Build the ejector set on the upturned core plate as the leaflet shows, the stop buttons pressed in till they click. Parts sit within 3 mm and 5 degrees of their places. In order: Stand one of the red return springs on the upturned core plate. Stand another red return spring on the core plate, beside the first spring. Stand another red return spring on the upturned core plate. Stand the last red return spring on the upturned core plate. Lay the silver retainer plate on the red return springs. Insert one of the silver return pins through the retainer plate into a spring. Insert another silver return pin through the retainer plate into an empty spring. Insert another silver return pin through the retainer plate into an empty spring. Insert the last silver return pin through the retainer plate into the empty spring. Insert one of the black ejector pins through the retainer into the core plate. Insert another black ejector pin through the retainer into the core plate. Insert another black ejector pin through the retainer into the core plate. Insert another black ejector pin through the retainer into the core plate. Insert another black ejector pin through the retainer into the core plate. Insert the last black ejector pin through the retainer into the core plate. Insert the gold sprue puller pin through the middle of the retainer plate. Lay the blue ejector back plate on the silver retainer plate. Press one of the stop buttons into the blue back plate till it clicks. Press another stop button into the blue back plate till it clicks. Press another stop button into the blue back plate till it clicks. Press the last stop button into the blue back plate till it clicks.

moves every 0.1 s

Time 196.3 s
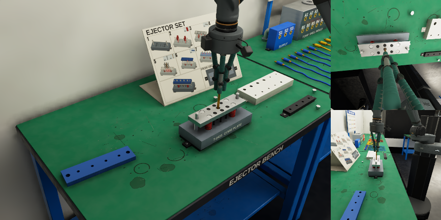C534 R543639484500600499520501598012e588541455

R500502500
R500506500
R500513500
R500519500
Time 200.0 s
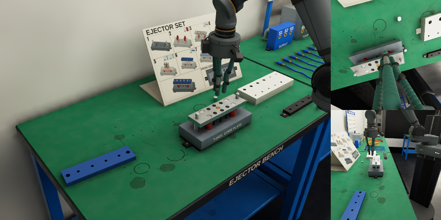C534 R546650501500600499546501589020e579544464

B535533424
B534536423
B531538424
B527538426
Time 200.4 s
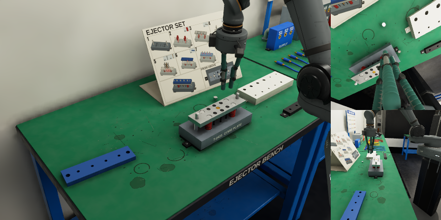C534 R554650510500600499565501576020e577544467

B523537430
B520534436
B516531443
B511527451
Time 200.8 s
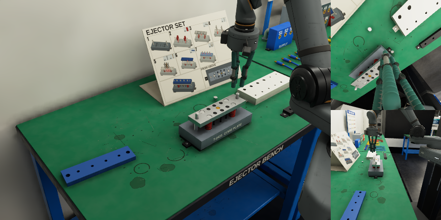C534 R564650513500600499578501562020e579544466

B508522461
B506515472
B503509484
hold
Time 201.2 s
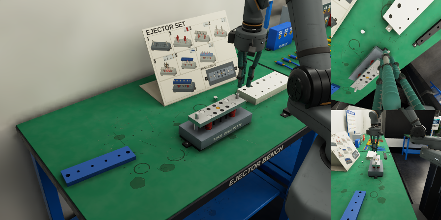C534 R569650513500600499583501556020e580544465

hold
hold
hold
hold
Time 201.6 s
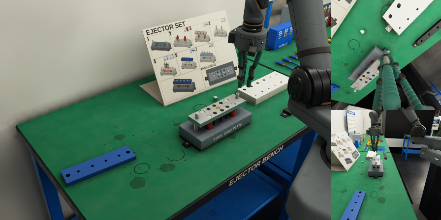C534 R569650513500600499583501556020e580544465

hold
hold
hold
R499498500
R497495498500499500500
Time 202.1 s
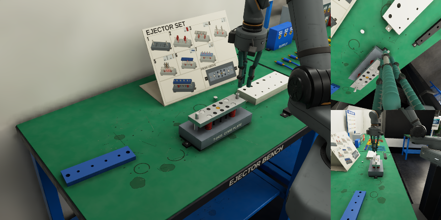C534 R569649512500600499583501556020e580544465

R489492493500496500500
R480491487500492500540
R468495481500488500540
R460500476500485500540
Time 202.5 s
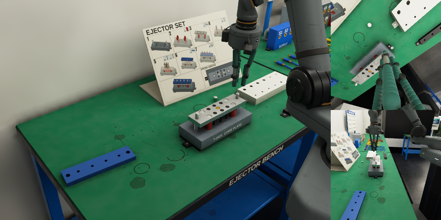C534 R563646509500600500578501563022e576541460

R456504474500484500540
R455506473500484500540
R455507473500483500540
R455506473500483500540
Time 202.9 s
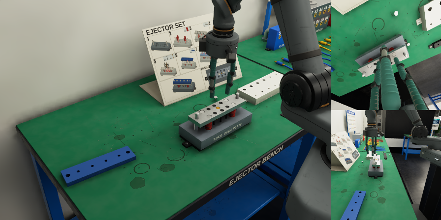C534 R543648497500600500560500580054e565541454

R455506473500483500540
R455507473499483501533
R455507473499484501500
R455506473500484501500
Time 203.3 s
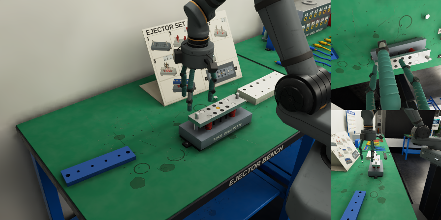C534 R521651484500600499534501594095e552543449

R455506472500483500500
R455506473500483500500
R455506474500483501500
R456506473500484501500
